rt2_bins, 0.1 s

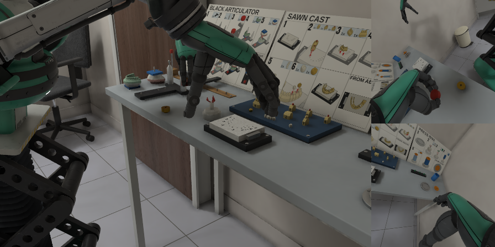R 496 -385 227, 1 0 -100, 100 0 1, 96, tips 15 -12 123, 21 106 124, 4 106 125, -13 107 122, -28 104 102. L 471 220 93, 0 -1 -100, -17 98 -1, 20, tips 15 -27 124, 24 -62 126, 6 -64 125, -10 -40 58, -21 -40 53. Base. Camera 400 -904 428, 5 92 -39, 100 -8 -5

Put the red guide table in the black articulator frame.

0 128 128 128 128 128 128 0 128 128 128 128 128 128 128 128 128 128 128 128 128 128 128 129 128 129 128 128 128 240 128 128 128 128 128 128 128 128 128 128 128 128 128 128 128 128 128 128
